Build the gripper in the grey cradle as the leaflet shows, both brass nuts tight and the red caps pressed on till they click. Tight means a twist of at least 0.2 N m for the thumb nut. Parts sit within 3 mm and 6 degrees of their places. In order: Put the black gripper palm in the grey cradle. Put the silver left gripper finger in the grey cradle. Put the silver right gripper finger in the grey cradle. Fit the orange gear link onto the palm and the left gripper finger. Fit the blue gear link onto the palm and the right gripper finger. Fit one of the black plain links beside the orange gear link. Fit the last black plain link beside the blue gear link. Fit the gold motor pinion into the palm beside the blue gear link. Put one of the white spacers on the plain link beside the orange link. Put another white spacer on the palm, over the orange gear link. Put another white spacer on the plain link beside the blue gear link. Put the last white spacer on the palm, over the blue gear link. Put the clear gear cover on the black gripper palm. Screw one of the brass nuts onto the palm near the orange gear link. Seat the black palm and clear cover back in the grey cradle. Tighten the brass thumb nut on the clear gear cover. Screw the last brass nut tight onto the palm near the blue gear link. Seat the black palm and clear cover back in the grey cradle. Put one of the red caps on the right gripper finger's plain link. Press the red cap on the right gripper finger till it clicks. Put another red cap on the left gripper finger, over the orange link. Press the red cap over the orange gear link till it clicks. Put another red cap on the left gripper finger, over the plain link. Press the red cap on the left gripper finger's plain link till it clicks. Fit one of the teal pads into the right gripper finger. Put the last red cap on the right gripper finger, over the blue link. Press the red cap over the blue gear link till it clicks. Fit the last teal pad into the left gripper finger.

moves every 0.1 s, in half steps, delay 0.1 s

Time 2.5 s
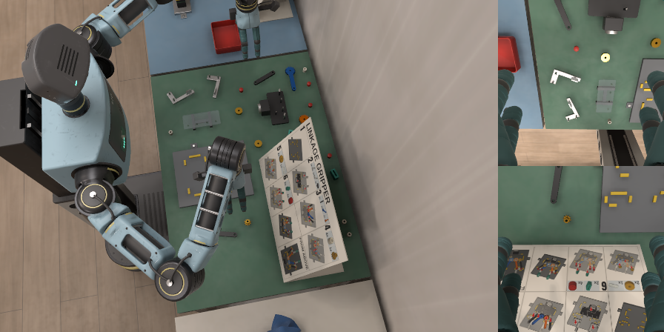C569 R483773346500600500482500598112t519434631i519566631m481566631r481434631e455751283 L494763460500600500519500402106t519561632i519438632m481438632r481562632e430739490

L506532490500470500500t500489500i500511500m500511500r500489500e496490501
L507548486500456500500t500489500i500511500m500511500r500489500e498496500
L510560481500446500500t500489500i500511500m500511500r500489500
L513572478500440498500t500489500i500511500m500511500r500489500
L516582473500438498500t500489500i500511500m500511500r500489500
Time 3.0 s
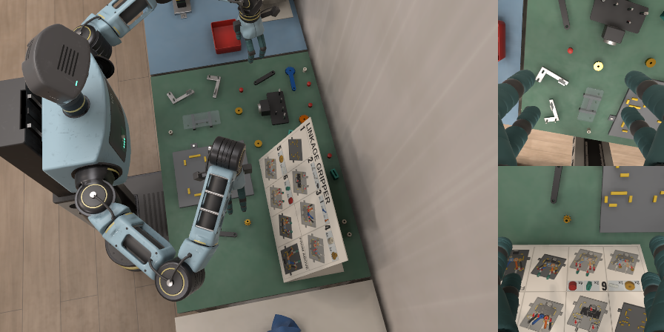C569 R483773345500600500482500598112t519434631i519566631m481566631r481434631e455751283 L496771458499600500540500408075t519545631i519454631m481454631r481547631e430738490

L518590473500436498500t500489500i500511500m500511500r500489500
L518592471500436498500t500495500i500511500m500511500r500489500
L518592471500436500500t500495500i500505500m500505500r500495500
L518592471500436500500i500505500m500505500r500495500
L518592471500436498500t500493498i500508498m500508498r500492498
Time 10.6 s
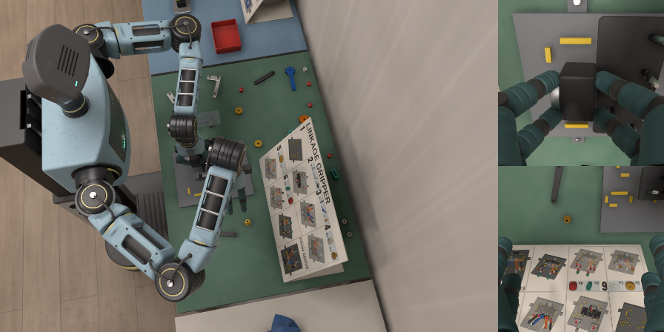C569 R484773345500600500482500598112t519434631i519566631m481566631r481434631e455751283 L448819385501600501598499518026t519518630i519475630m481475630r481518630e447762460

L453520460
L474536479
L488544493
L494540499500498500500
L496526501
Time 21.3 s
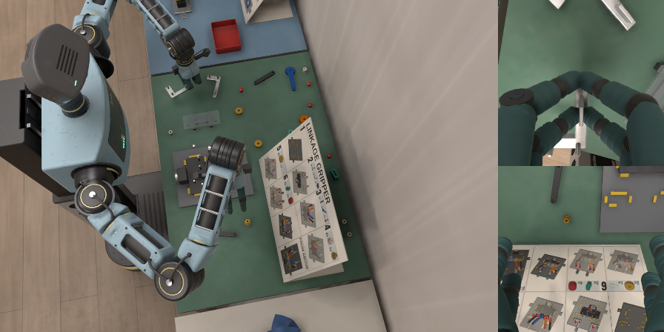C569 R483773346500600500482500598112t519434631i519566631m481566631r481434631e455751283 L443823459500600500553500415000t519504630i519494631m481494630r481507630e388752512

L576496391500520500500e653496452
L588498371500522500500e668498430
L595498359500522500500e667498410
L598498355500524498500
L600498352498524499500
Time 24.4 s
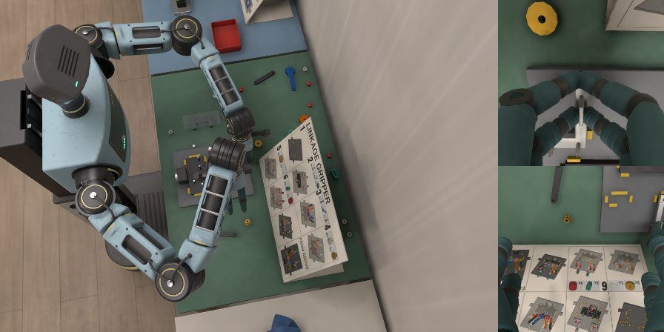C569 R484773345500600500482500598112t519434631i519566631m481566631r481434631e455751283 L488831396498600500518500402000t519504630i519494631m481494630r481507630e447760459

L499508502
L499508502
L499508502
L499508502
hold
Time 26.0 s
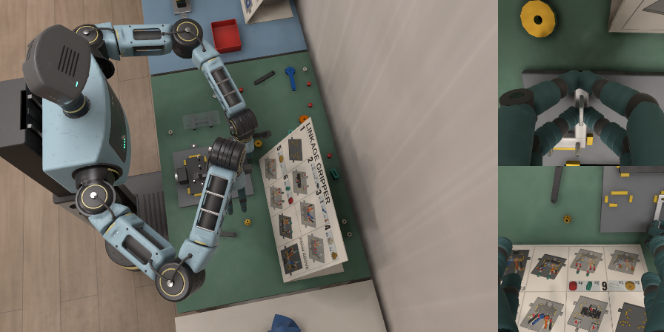C569 R484773345500600500482500598112t519434631i519566631m481566631r481434631e455751283 L488834396496600499519500402000t519504630i519494631m481494630r481507630e447761458

L496490501501500496500
L497490503501500496500
hold
L499494502500500498500
hold
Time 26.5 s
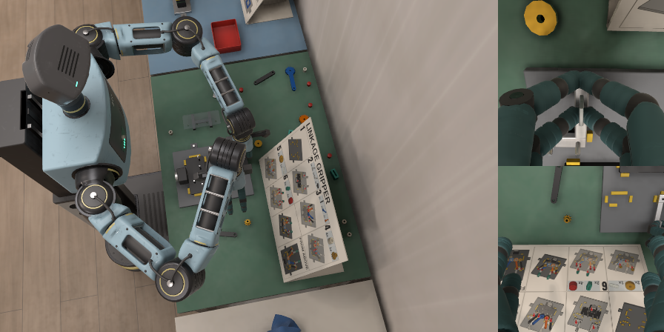C569 R484773345500600500482500598112t519434631i519566631m481566631r481434631e455751283 L488832396499600499519500402000t519504630i519494631m481494630r481507630e447760459

hold
hold
L498500500501500504500
L498504500501500506500
L498506500501500506500
L498508500
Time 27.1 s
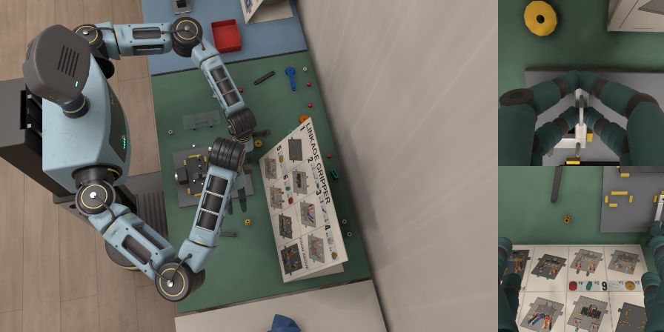C569 R484773345500600500482500598112t519434631i519566631m481566631r481434631e455751283 L488833396497600500519500402000t519504630i519494631m481494630r481507630e447760458

L497508503
L496508501
hold
hold
hold
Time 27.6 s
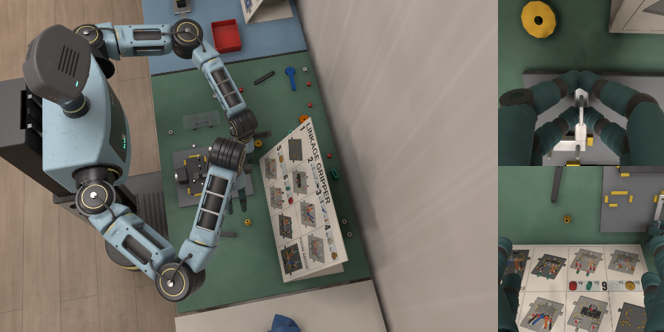C569 R484773345500600500482500598112t519434631i519566631m481566631r481434631e455751283 L488834396496600500519501402000t519504630i519494631m481494630r481507630e448761457

L496500501
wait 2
L496498501500500498500
L496494501
L494492501501500496500
L494490501501500494500
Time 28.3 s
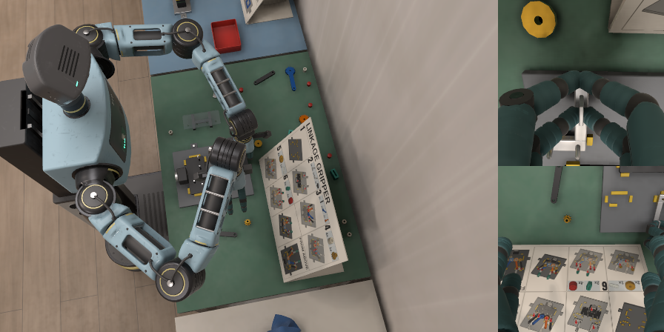C569 R484773345500600500482500598112t519434631i519566631m481566631r481434631e455751283 L488834396496600500519501402000t519504630i519494631m481494630r481507630e447761458

L496490501501500494500
L496490501501500494500
hold
hold
hold
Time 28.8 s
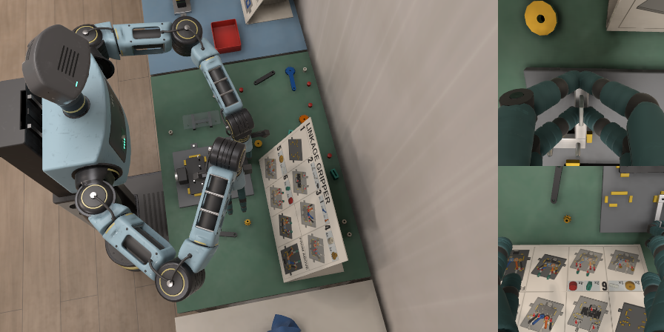C569 R484773345500600500482500598112t519434631i519566631m481566631r481434631e455751283 L488832396500600500519500402000t519504630i519494631m481494630r481507630e447760459

hold
L499500502499500504500
L499504502498500509500
L499506502498500509500
L500508502
L499508502499500502500
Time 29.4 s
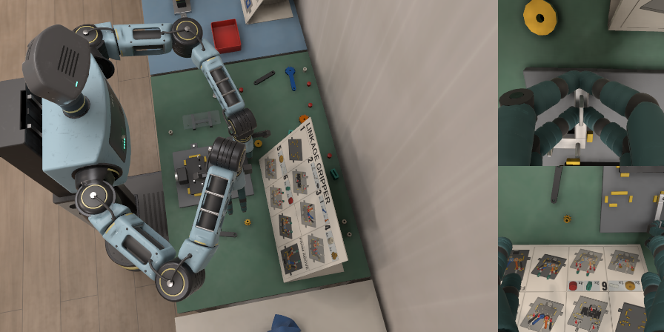C569 R484773345500600500482500598112t519434631i519566631m481566631r481434631e455751283 L488833396496600500519500402000t519504630i519494631m481494630r481507630e447760458

L498506500
L496504501
hold
hold
hold
hold
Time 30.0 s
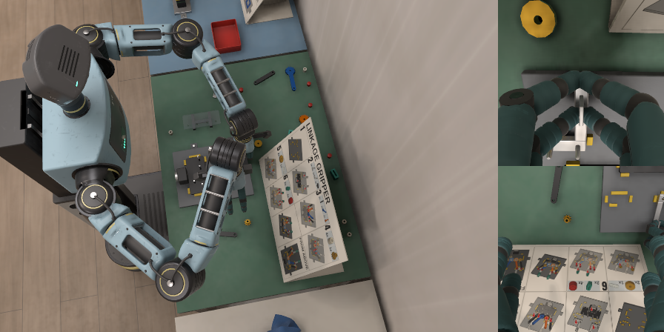C569 R484773345500600500482500598112t519434631i519566631m481566631r481434631e455751283 L488834396496600499519500402000t519504630i519494631m481494630r481507630e447761458

L496498501500500498500
L496494501499500496500
L496492501
L496490501501500494500
L497488503501500494500
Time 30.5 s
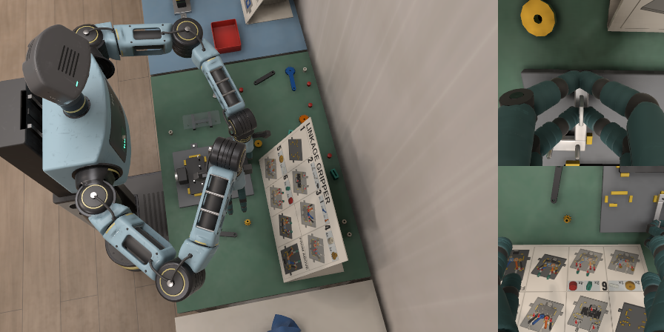C569 R484773345500600500482500598112t519434631i519566631m481566631r481434631e455751283 L488834396497600499519500402000t519504630i519494631m481494630r481507630e447761458

L497488503501500494500
hold
hold
hold
hold
L498502500499500504500
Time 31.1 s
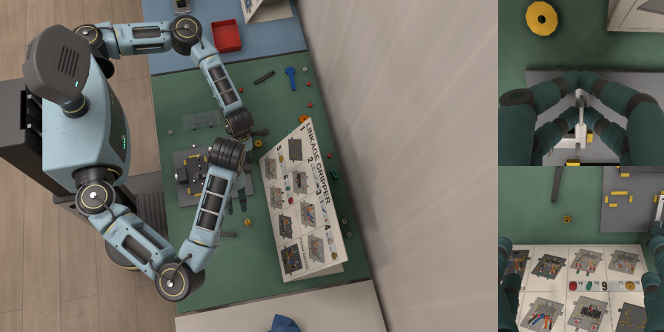C569 R484773345500600500482500598112t519434631i519566631m481566631r481434631e455751283 L488832396500600499519499402000t519504630i519494631m481494630r481507630e447760460

L500504500498500509500
L500508500
L500508502
L499508502
L497506503
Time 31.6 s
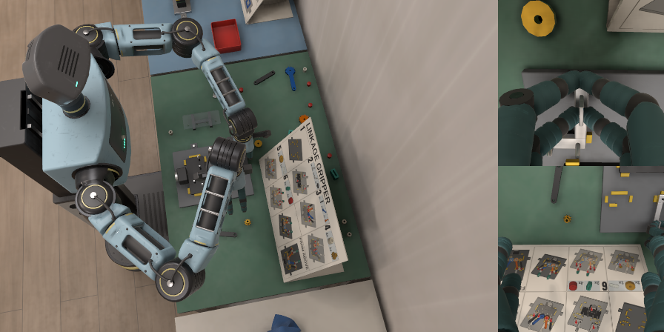C569 R484773345500600500482500598112t519434631i519566631m481566631r481434631e455751283 L488833396496600499519499402000t519504630i519494631m481494630r481507630e447761458

hold
L496502501
hold
hold
hold
R503508495e494496491 Lt500482489i500529480m500529481r500472482
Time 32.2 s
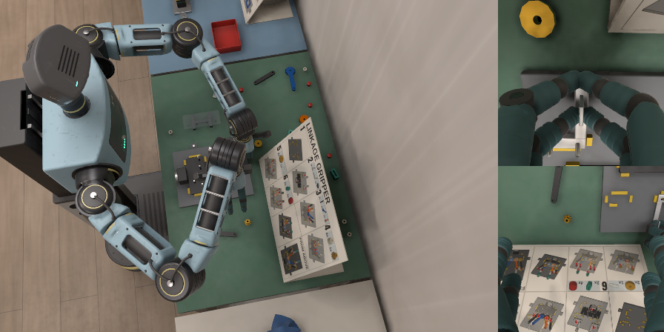C569 R484773345500600500482500598112t519434631i519566631m481566631r481434631e455751283 L488834396496600499519499402000t519504630i519494631m481494630r481507630e447761458

R509522485e487490482 Lt500493495i500515490m500515491r500485491
R523546470e474490469 Lt500506500i500498499m500498499r500501499
R536570452e464500461 L496496501t500511501i500491500m500492501r500508501
R550596434 L498486500i500491501m500491501r500508501
R561616419 L499474502m500492501r500507501
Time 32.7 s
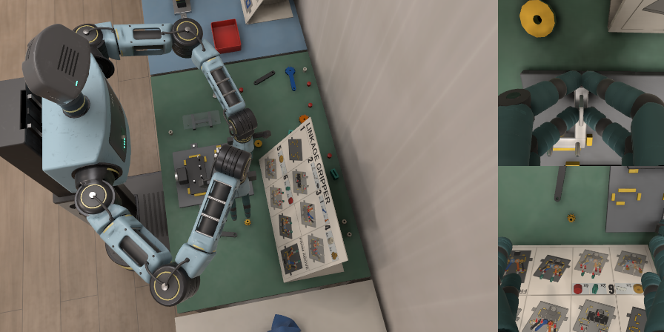C569 R487779341499600500482500598112t519434631i519566631m481566631r481434631e451750279 L488834396496600498519499402001t519509630i519492630m481491630r481510630e447761458

R567630412 L499456504500502500500m500497501r500503501
R568634409 L496448509500506500500
R562624415 L488454528500528500500m500501500r500499500
R554608425 L476470553500554500500
R542582442 L462484590500586500500
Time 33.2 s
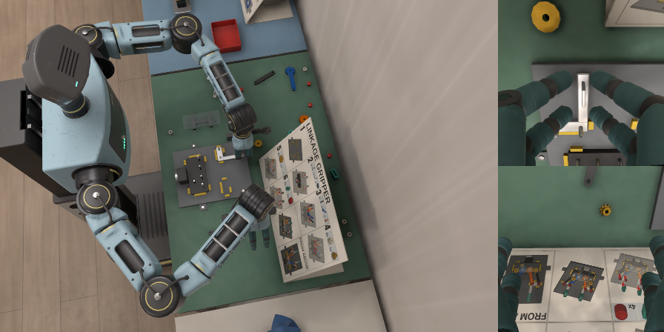C569 R499801327499600501482499598112t519434631i519566631m481566631r481434631e444755273 L488828397496600499517499401014t519515631i519485631m481484631r481516631e447758461

R527556460 L448492624500610498500
R515532478 L436496651500628498500
L429498666500636498500
L425498673500640500500e395476635
L425498673500642500500
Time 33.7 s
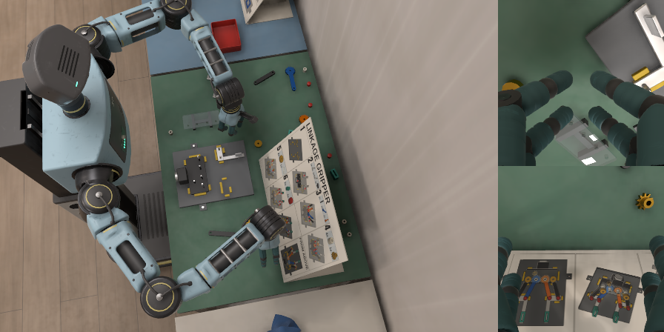C569 R506815317499600500482500598112t519434631i519566631m481566631r481434631e443758273 L478825421499600500446500416014t519515631i519485631m481485631r481515631e437754483

L428498662500638500500
L435498646500632500500
L449498613500608502500
L464500581500580502500
L478500546500548502500
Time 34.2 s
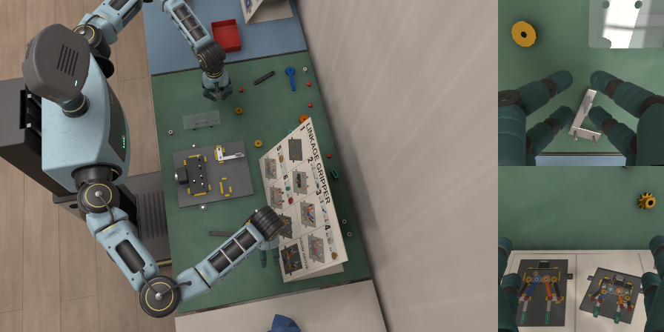C569 R506815317500600500482500598112t519434631i519566631m481566631r481434631e443758273 L466824451501600500400501491014t519515631i519485631m481485631r481515631e413751504

hold
hold
hold
hold
hold
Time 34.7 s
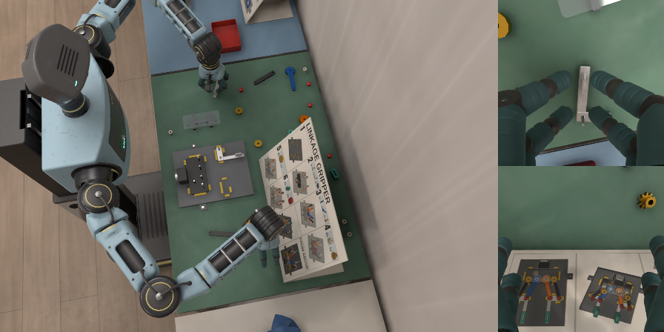C569 R506815317500600500482500598112t519434631i519566631m481566631r481434631e443758273 L463824457500600500401500512014t519515631i519485631m481485631r481515631e408751507

hold
hold
hold
R496498501
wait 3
L496508499500502500500
L493520498500506500500
L491534498500508500500
L491542498500510500500
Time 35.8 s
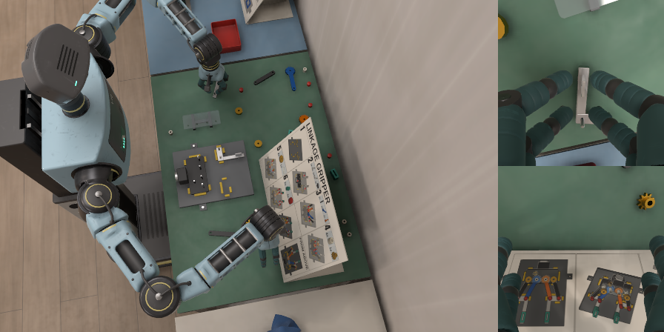C569 R506815317500600500482500598112t519434631i519566631m481566631r481434631e443758273 L463826456500600500401500514014t519515631i519485631m481485631r481515631e408751507

L493544498
L494540499
L496534499
L498526500
L498520500
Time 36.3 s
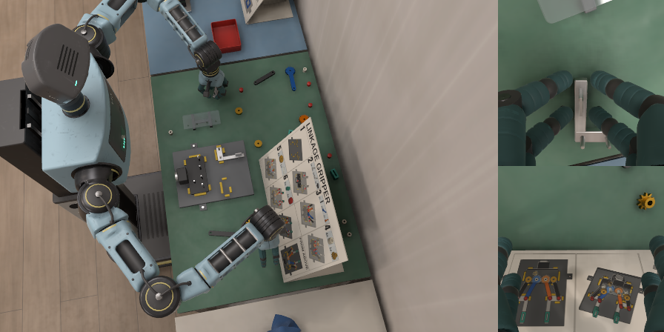C569 R506815317500600500482500598112t519434631i519566631m481566631r481434631e443758273 L462834456499600500402499517014t519515631i519485631m481485631r481515631e409754506

L498512500
L498508500
hold
hold
hold
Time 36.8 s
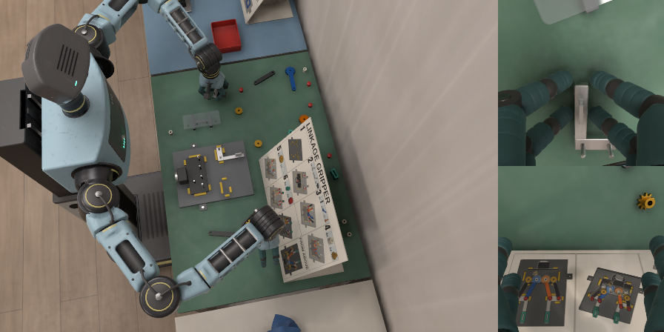C569 R506815317500600500482500598112t519434631i519566631m481566631r481434631e443758273 L462837456500600500402500517014t519515631i519485631m481485631r481515631e410755506

hold
hold
hold
L498498499
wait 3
L498500500t500496500i500504500m500505500r500495500
hold
Lt500496500i500504500m500505500r500495500
Lt500495500i500505500m500505500r500495500
Lm500505500r500495500
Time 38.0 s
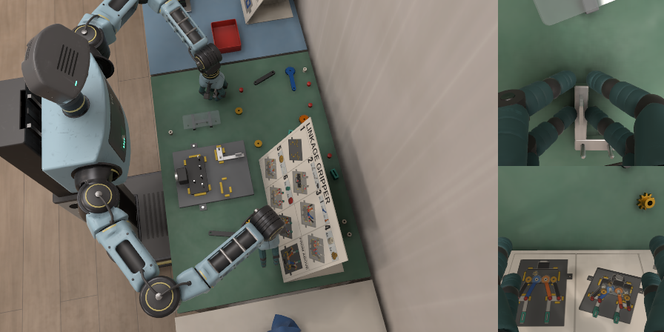C569 R506815317500600500482500598112t519434631i519566631m481566631r481434631e443758273 L462837456500600500402500517008t519512631i519488631m481489631r481511631e410755506

Lt500495500i500505500m500505500r500495500
Lt500495500i500505500m500500499r500500499
Lt500498499i500504498m500506497r500494497
Lt500492495i500514492m500517491r500483491
Lt500484490i500525483m500528483r500472483
Lt500480487i500531478m500534476r500466476
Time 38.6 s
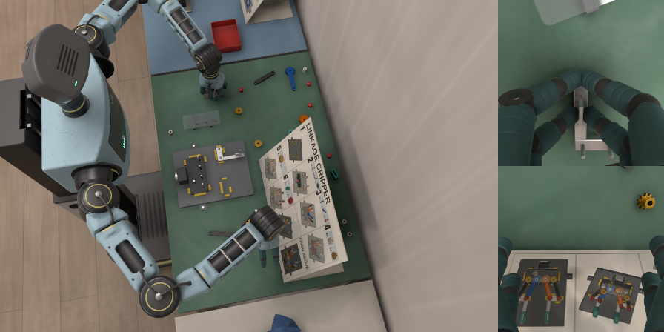C569 R506815317500600500482500598112t519434631i519566631m481566631r481434631e443758273 L462837456500600500402500517000t519506631i519493631m481492631r481508631e410755506

hold
Li500529479
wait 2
L498488500
L498472500
L498448500e493474506
L498428499e491468506
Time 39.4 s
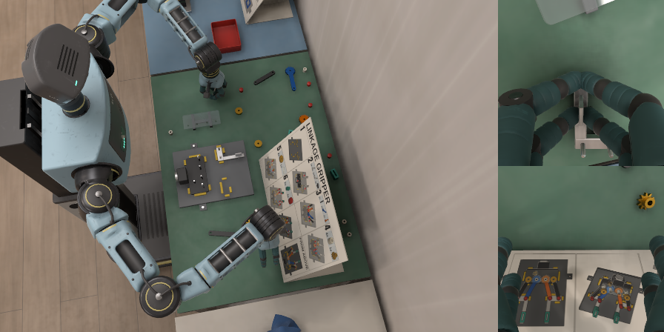C569 R506815317500600500482500598112t519434631i519566631m481566631r481434631e443758273 L462834456500600500402500517000t519505629i519495630m481493631r481507631e410755506

L501428494500496500500e497474503
L504440483500488500500
L513462460500466500500
L524480430500444500500
L538492394500420500500
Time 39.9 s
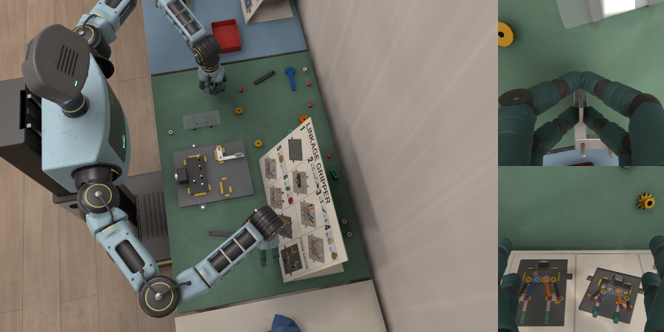C569 R506815317500600500482500598112t519434631i519566631m481566631r481434631e443758273 L463823452500600500400500507000t519505629i519495630m481493631r481507631e410750506

L549498364500406500500
L557498344500396500500e627504397
L558498332498394499500
L559498327500392498500
L559498327499392496500
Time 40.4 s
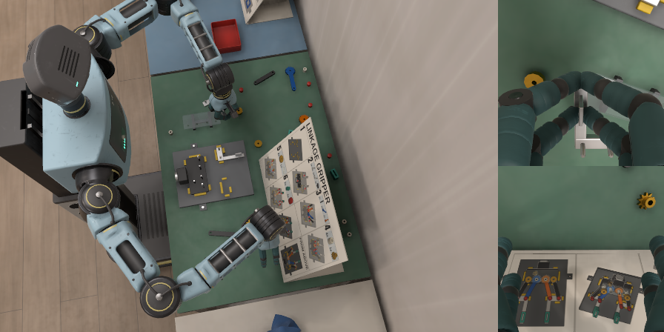C569 R506815317500600500482500598112t519434631i519566631m481566631r481434631e443759273 L474823425499600501417500445000t519505629i519495630m481493631r481507631e431751490

L559498327499390496500
L559498327499390496500
L556498334497390497500
L553498345497394497500
L543500372499408496500
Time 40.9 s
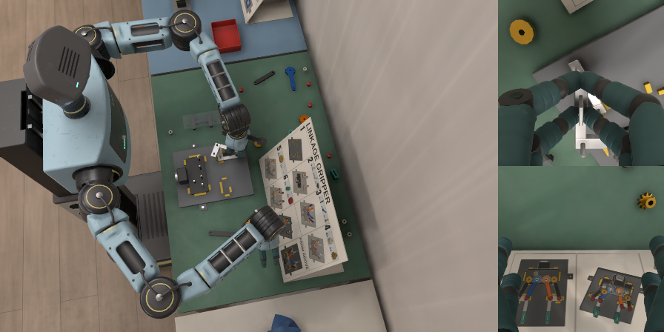C569 R506815317500600500482500598112t519434631i519566631m481566631r481434631e443759273 L486823392499600501476501403000t519505629i519495630m481493631r481507631e448754460

L532504402499426496500
L518520440499452496500
L509536469499474496500
L503544489
L500542498
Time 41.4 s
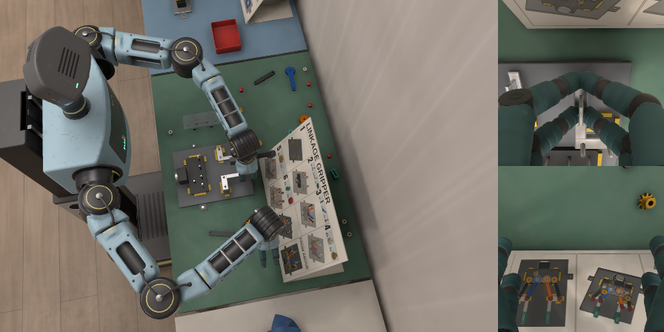C569 R506815317500600500482500598112t519434631i519566631m481566631r481434631e443759273 L492826376500600501517501401000t519505629i519495630m481493631r481507631e449758438

L498528500498498499500
hold
L499506502
hold
hold
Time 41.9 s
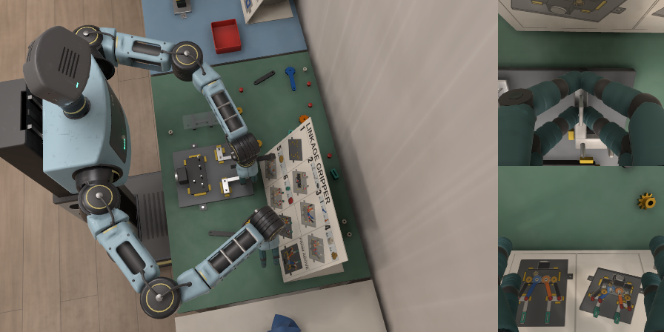C569 R506815317500600500482500598112t519434631i519566631m481566631r481434631e443759273 L492831375500600500518500402000t519505629i519495630m481493631r481507631e449761437

hold
hold
hold
L497496503
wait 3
L499502502501500506500
L499508502502500510500
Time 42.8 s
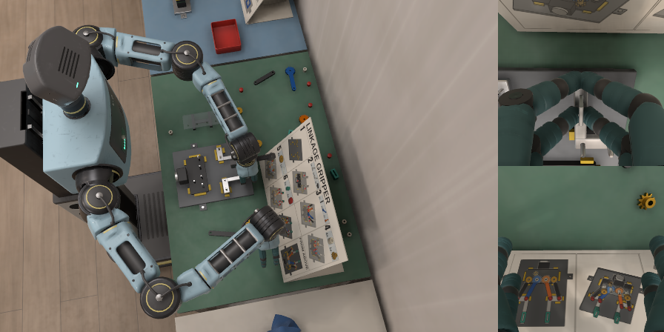C569 R506815317500600500482500598112t519434631i519566631m481566631r481434631e443759273 L492831375500600500518500402000t519505629i519495630m481493631r481507631e449760438

L497510503
L497510503
L496508501
L497508503
L496508501
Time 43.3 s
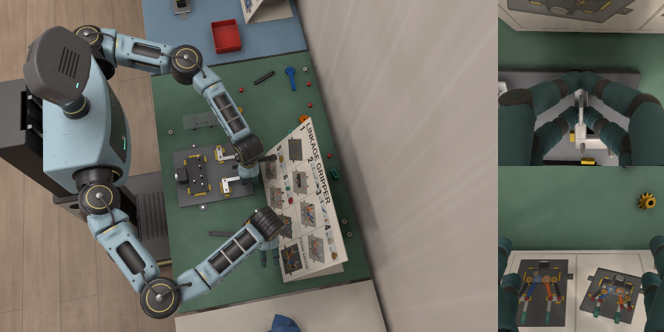C569 R506815317500600500482500598112t519434631i519566631m481566631r481434631e443759273 L492833376496600501518502402000t519505629i519495630m481493631r481507631e448762435

L499508502
hold
hold
hold
L497498503
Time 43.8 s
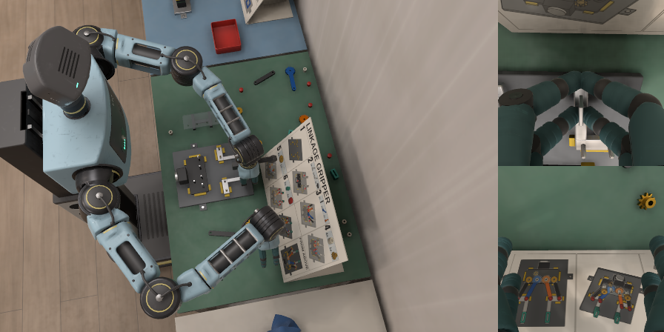C569 R506815317500600500482500598112t519434631i519566631m481566631r481434631e443759273 L492834376496600501518502402000t519505629i519495630m481493631r481507631e448763435

hold
hold
R488490509 Lm500532477r500467477
R474478521 Lt500488493i500521487m500524485r500475485
R450458539 Lt500500498i500504496m500507495r500493495
R427438557 L496496501t500509502i500491501m500493500r500506500
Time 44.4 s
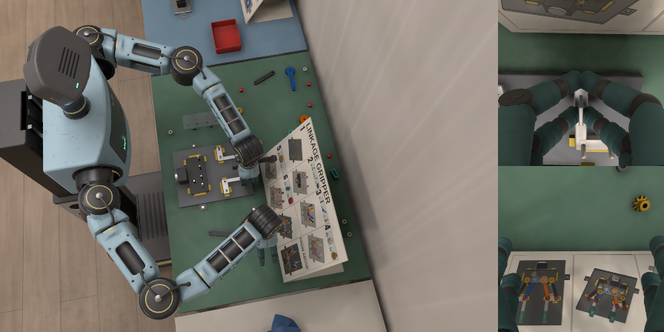C569 R504814318500600500482500598112t519434631i519566631m481566631r481434631e443758272 L492834376496600501518502402000t519505629i519495630m481493631r481507631e448763435

R412426569 L496488501t500509502i500490502m500491500r500508500
R407422574 L496476501m500491501r500508501
R421434563 L499460502m500495501
R441452545 L497448505m500499500r500502500
R465470525 L496452517i500499500
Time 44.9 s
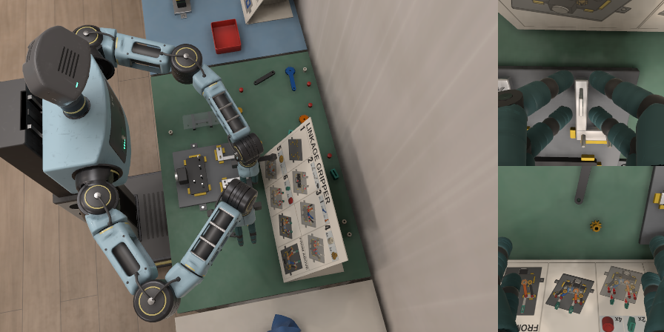C569 R489800331501600500482501598112t519434631i519566631m481566631r481434631e441756271 L492830376496600501518502402013t519515631i519486631m481484631r481516631e449761435

L491460537m500501500r500499500
R491492506 L486468567498500500500
L481470597
L474470628
L470468647
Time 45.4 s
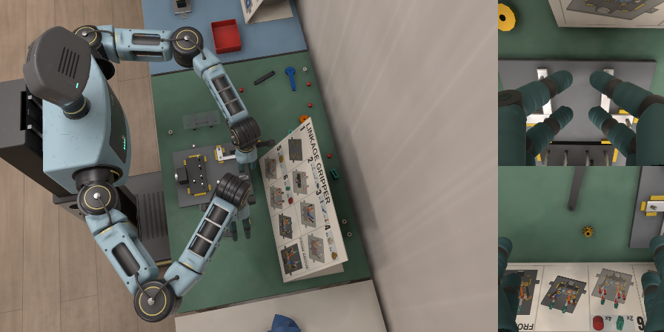C569 R486798333500600500482500598112t519434631i519566631m481566631r481434631e442755271 L491824384497600500518501402013t519515631i519485631m481485631r481515631e450757447

L470468645
L472472630
L477478600500500502500
L482484570
R498500500 L490490542
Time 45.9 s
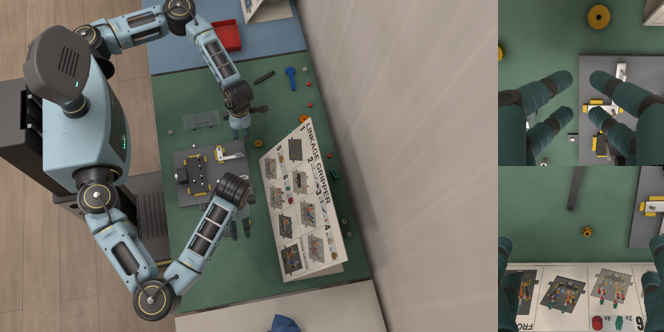C569 R486798333500600500482500598112t519434631i519566631m481566631r481434631e442755271 L486818410497600499518500402013t519515631i519485631m481485631r481515631e444753472

hold
L496498509
hold
hold
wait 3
B506500500
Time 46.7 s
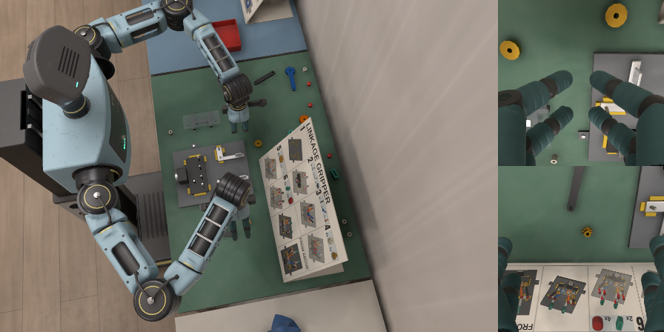C569 R486798333500600500482500598112t519434631i519566631m481566631r481434631e442755271 L485817415496600500518500402013t519515631i519485631m481485631r481515631e441752476

B517500500
B529500500
B538501501
B544501501
B547501501
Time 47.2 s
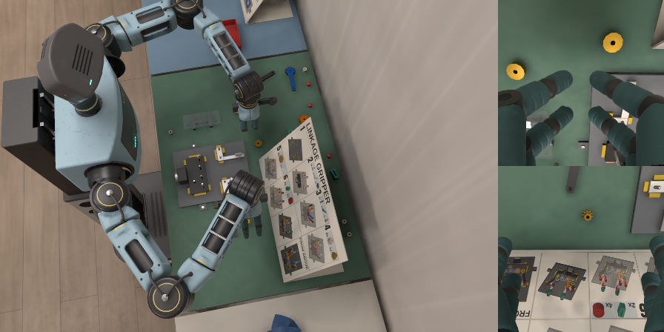C569 R494798334500600500482500598112t519434631i519566631m481566631r481434631e453755274 L493816416496600500518501402013t519515631i519485631m481485631r481515631e452752478

B546500500
B541500500
B533500501
B523501501
B512501500
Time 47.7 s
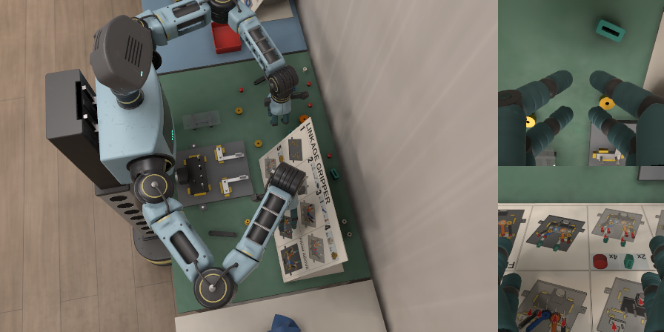C569 R520798340500600500482500598112t519434631i519566631m481566631r481434631e476755278 L519817422496600500518501402013t519515631i519485631m481485631r481515631e475752483

hold
hold
hold
hold
hold
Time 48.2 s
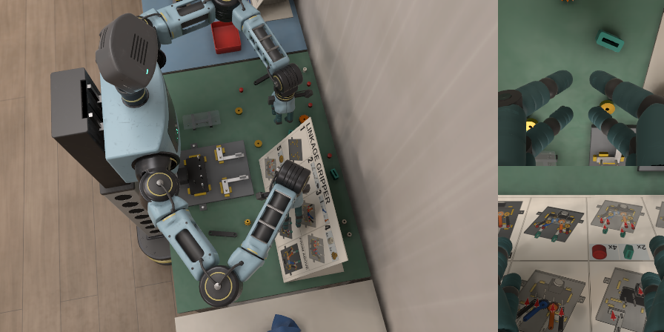C569 R522798340500600500482500598112t519434631i519566631m481566631r481434631e479755279 L520816423496600500518500402013t519515631i519485631m481485631r481515631e478752484

hold
hold
hold
hold
hold
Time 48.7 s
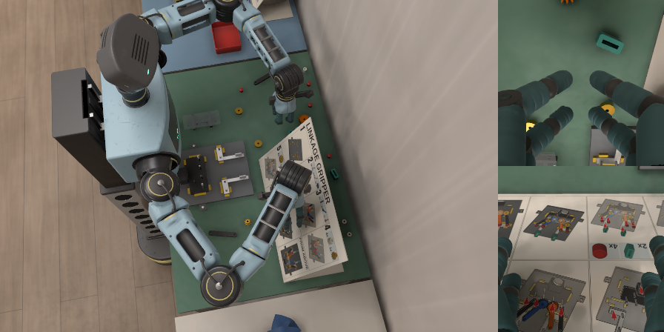C569 R522798341500600500482500598112t519434631i519566631m481566631r481434631e479755279 L521817423496600500518501402013t519515631i519485631m481485631r481515631e478752484

hold
Lt500504501i500496501m500496501r500504501
Lt500519504i500482504m500482504r500518504
Lt500533504i500464504m500464504r500536504
Lt500542499i500456499m500459500r500544499
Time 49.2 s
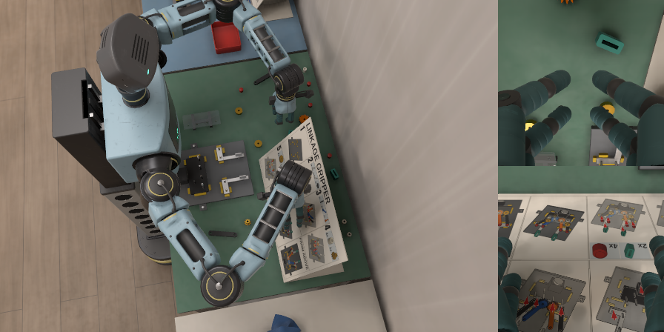C569 R522798341500600500482500598112t519434631i519566631m481566631r481434631e479755279 L521817423496600500518501402017t519517632i519483632m481483632r481517632e478752484

Lt500532496i500464496m500464496r500536496
Lt500520495
Lt500508498
hold
Lt500499500i500501499m500501499r500499499
